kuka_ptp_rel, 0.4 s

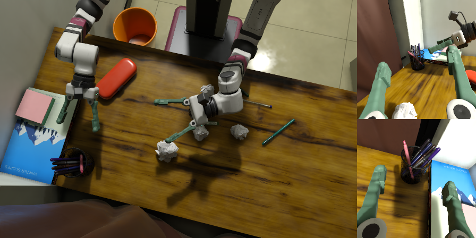R joints 34 36 93 -153 62 13, 644 -273 141, 90 0 -43, 0 -100 0, 100. L joints 33 -3 102 61 -57 149, 585 -15 194, 52 -85 9, -85 -51 14, 100. Torso joints 608. Camera 749 91 1087, -20 -7 -98, -24 97 -2

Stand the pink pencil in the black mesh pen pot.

R: PTP_REL {A1 -0.12, A2 0.34, A3 0.87, A4 0.12, A5 0.63, A6 0.45}
L: PTP_REL {A1 -0.03, A2 -0.04, A3 0.09, A4 -0.05, A5 -0.04, A6 0.03}
